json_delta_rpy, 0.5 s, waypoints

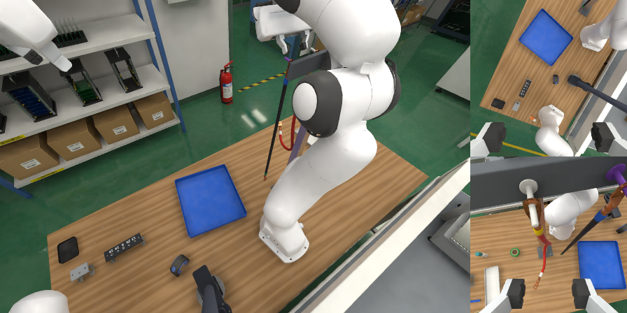R 313 -510 1398, -68 14 -72, 20 98 0, 44. L 336 39 1505, -1 -31 -95, -88 -46 15, 80. Camera -97 -41 1666, 51 -33 -79, -55 -84 0

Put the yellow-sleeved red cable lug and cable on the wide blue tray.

{"right": {"position": {"x": -66.0, "y": 0.2, "z": -22.9}, "rotation": {"roll": 2.2, "pitch": 9.9, "yaw": 10.3}, "grip": 0.37}, "left": {"position": {"x": 0.0, "y": 0.0, "z": 0.1}}}
